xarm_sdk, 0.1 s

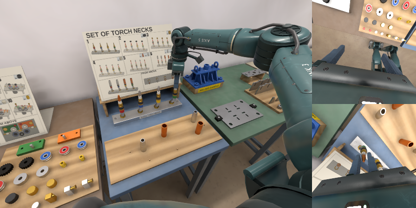R 575 -347 959, 0 0 -100, -84 54 0, 20. L 314 364 1067, 0 0 -100, 0 -100 0, 110. Base. Head -24 41. Camera 106 -34 1314, 69 -31 -65, -41 -91 0
right.set_servo_cartesian([574.9, -346.8, 959.0, 179.9, 0.0, -122.7])
right.set_gripper_position(158)
left.set_servo_cartesian([314.0, 363.6, 1066.8, 180.0, 0.0, 0.0])
left.set_gripper_position(850)
base.move(0.0, 0.0, 0.0)
head.move(-24.0, 40.9)

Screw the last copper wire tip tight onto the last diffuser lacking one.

right.set_servo_cartesian([574.9, -346.8, 958.8, 179.9, 0.0, -93.4])
left.set_servo_cartesian([314.0, 363.7, 1066.9, 180.0, 0.0, 0.0])
base.move(-0.1, -0.1, 0.0)
